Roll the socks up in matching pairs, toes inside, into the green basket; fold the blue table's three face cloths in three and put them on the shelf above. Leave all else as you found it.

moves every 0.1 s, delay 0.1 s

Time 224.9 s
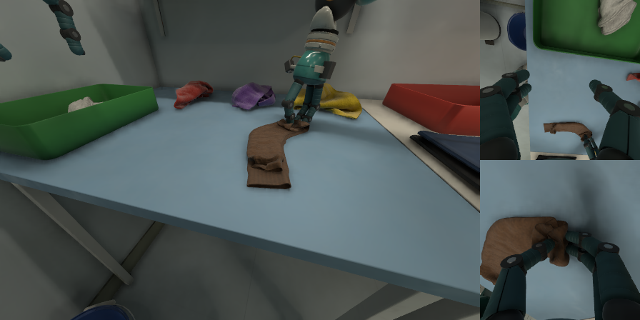C535 R536538349484598490584519551014t500484645i512516646m488516646e600453312 L426500324499600500518500598090t500554645i512447647m488447647e389454260 E480535

R497500498t500503501i500495500m500496500e496496502
R497500498501500498500t500503501i500495500m500495500
R497500499502500497500t500503501i500495500m500495500
R498500499503500496500t500505500i500495500m500495500
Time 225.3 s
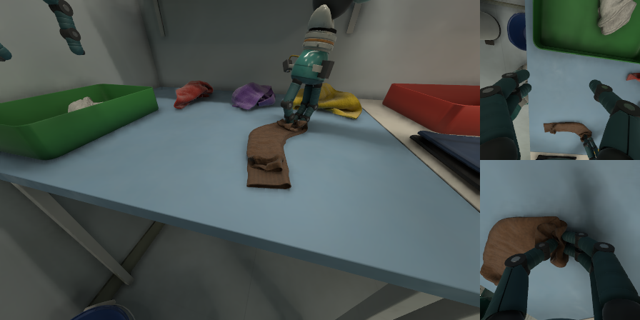C535 R535538348486599491584517552005t500489645i512511647m488511647e599452312 L426500324499600500518500598090t500554645i512447647m488447647e389454260 E480535

R499500499504500494500t500505500i500494500m500495500
R499500499504500493500t500506500i500493500m500494500
Rt500500499i500492499m500493499
Rt500500499i500491498m500492499
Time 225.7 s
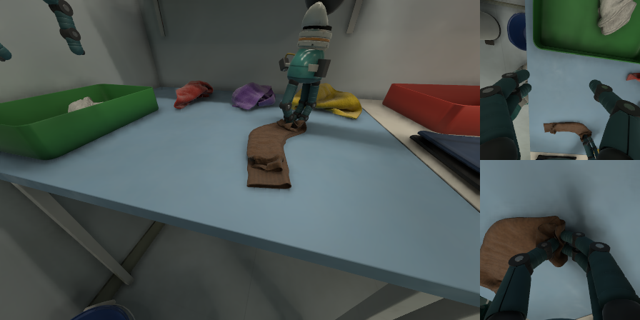C535 R535538348493600496585508552001t500490647i512508649m488508648e597451313 L426500324499600500518500598090t500554645i512447647m488447647e389454261 E480535

Rt500506498i500494497m500495498
Rt500511497i500493496m500494497
Rt500512496i500492496m500494496
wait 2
R500500500501500498500
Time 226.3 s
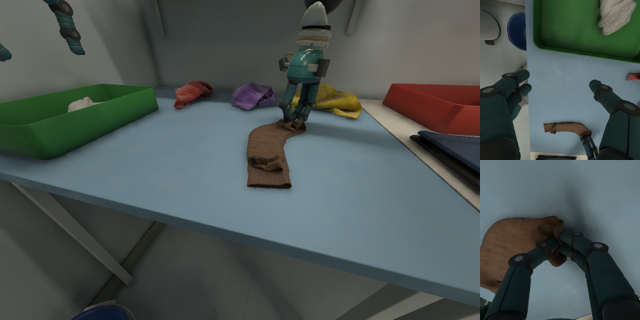C535 R535538348493600496585508552000t500490647i512507648m488506647e597451314 L426500324499600500518500598090t500554645i512447647m488447647e389454261 E480535

R500497499502500497500
R499494499503499495500
R497491499505499492500
R495490497506498490500
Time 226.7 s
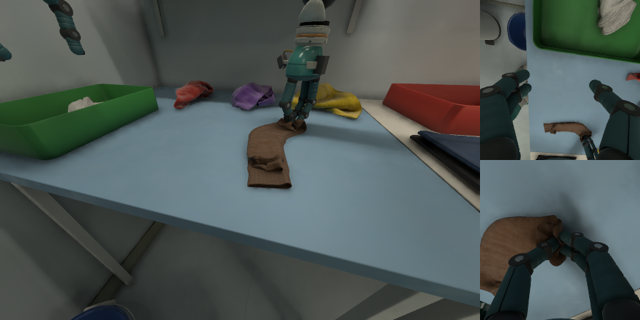C535 R534535347501600501585498553000t500490647i512507648m488506647e595449314 L426500324499600500518500598090t500554645i512447647m488447647e389454260 E480535

R494491496507498489500
R494491496508498489500
R493492497508498489500
R493494496508498488500
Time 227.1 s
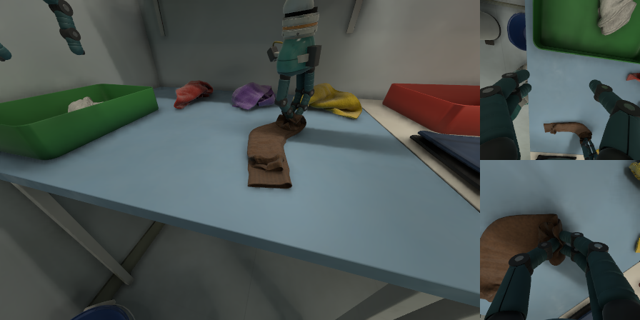C535 R532531346517598512581479555000t500491646i512507648m488506647e588447317 L426500324499600500518500598090t500554645i512447647m488447647e389454260 E480535

R493495496508499488500
R492496496508499489500
R492496495508499489500
R492498494508498489500
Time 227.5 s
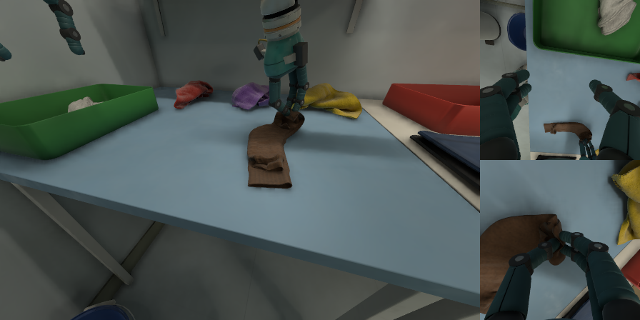C535 R530529345532592522576461553000t500491646i512507648m488507647e580446320 L426500324499600500518500598090t500554645i512447647m488447647e389454260 E480535

R492499495508498489500e470499506
R491500495508498489500e468500505
R490502494507498490500
R491504494507498491500
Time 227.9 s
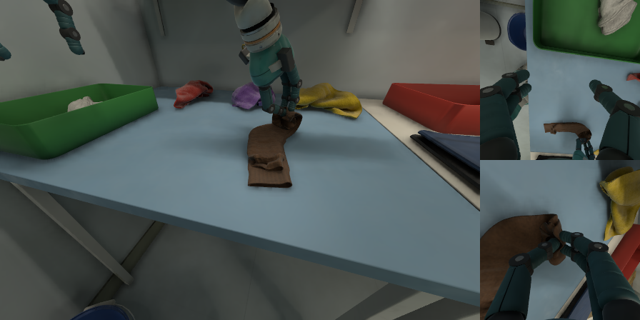C535 R526528342547581535565442549000t500491646i512507648m488507647e564446323 L426500324499600501518500598090t500554645i512447647m488447647e389454260 E480535

R492507493506498492500
R491506494505498493500
R491507494505498494500
R491507495505498494500
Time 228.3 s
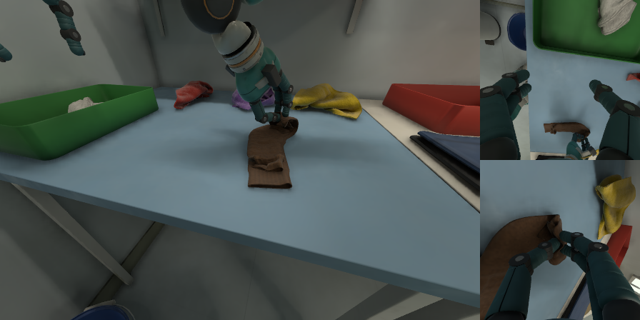C536 R521536341554572544556431546000t500491646i512507648m488507647e552455325 L425505324499600500517500599090t500554645i512447647m488447647e388459260 E480535

R492506495504498495500
R493506495503498496500e481504498
R494506495503498497500e480501497
R494505496502499498500e483499497
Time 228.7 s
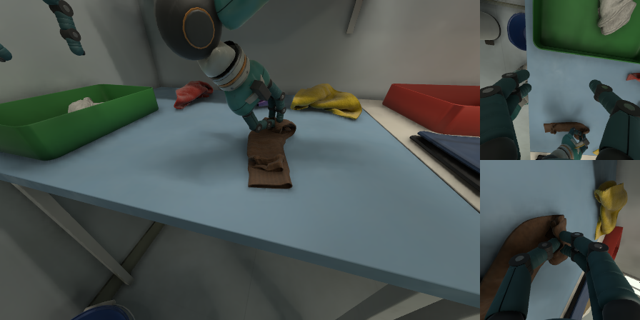C536 R517539339557566549550425543000t500491646i512507648m488507647e543457324 L425505324499600500517500599090t500554645i512447647m488447647e388459260 E480535

R496503498501500499500e489498498
R498501499501500499500e494498499
Re496499499
hold
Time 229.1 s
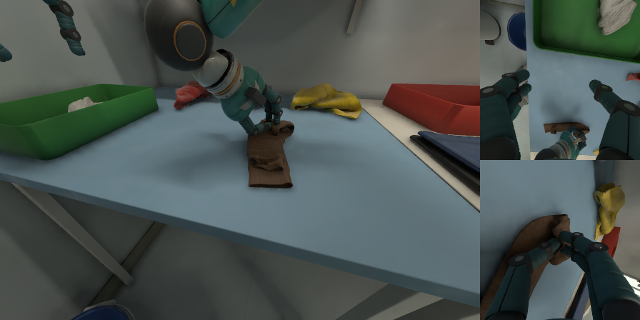C535 R518535337558564550549423542000t500491646i512507648m488507647e541452322 L426501324499600500518500598090t500554645i512447647m488447647e389454260 E480535

hold
hold
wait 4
R501499501t500507497i500494497m500495498
R501497501t500499498i500502498m500503499
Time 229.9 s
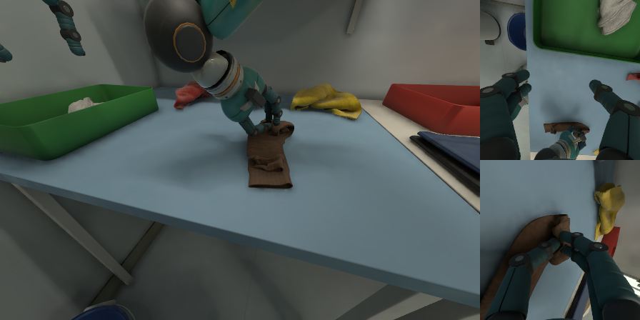C536 R516539338558564550548423542000t500491646i512507648m488507647e540456323 L425505324499600500517500599090t500554645i512447647m488447647e388459260 E480535

R501497501499500501500t500490499i500511498m500511499
R501497501498500502500t500487500i500513499m500514500
R501497501t500488500i500512500
R501496501499500502500t500494500i500506500m500506500
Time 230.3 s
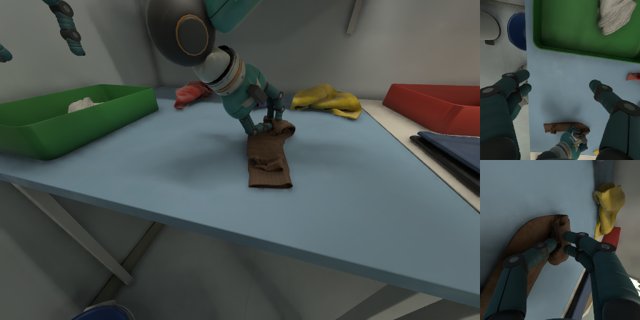C536 R517538338557566549550425543014t500483645i512515646m488515646e541455323 L425505324499600500517500599090t500554645i512447647m488447647e388459260 E480535

R500496501498500502500t500498500
R500496500497500503500
R500497499496500504500
R499498498495500506500
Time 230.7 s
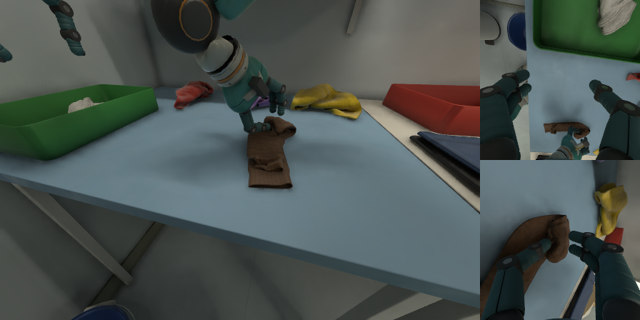C536 R517537339555569548552428545026t500478645i512521646m488521647e544453323 L425505324499600500517500599090t500554645i512447647m488447647e388459260 E480535

R498497499494500508500
R498497499492500509500
R500496499492500509500
R501496500492500509500
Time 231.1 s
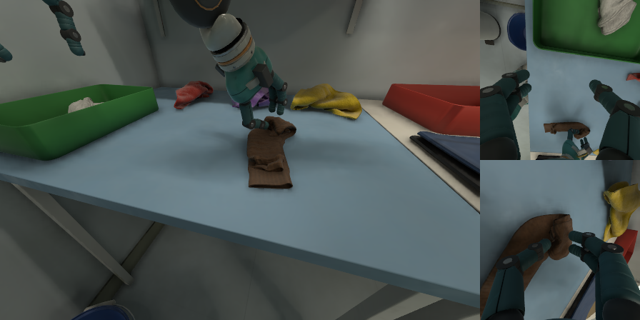C536 R516536338545580539560440553026t500478645i512521646m488521647e554450324 L425505324499600500517500599090t500554645i512447647m488447647e388459260 E480535

R503493503491500510500
R504490504490500511500
R506489505490500511500
R507490505489500511500
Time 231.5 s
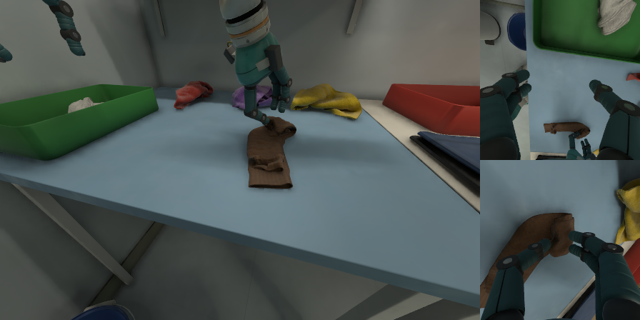C536 R517532339531591528568458560026t500478645i512521646m488521647e568447323 L425505324499600500517500599090t500554645i512447647m488447647e388459260 E480535

R507493505489500512500
R507495506489500513500
R507497507489500513500
R508499507489500513500
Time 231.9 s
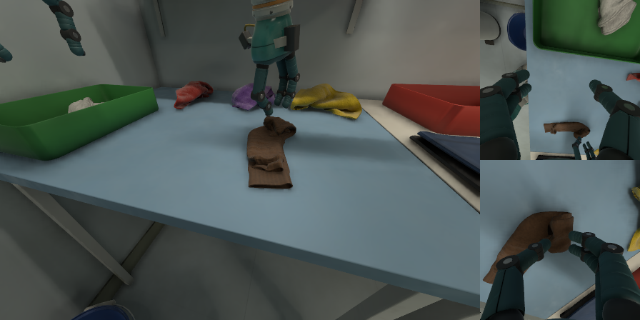C536 R519530340516598514573479564026t500478645i512521646m488521647e578447320 L425505324499600500517500599090t500554645i512447647m488447647e388459260 E480535

R509501507488500513500
R509502508489500512500
R506501506493500508500
hold
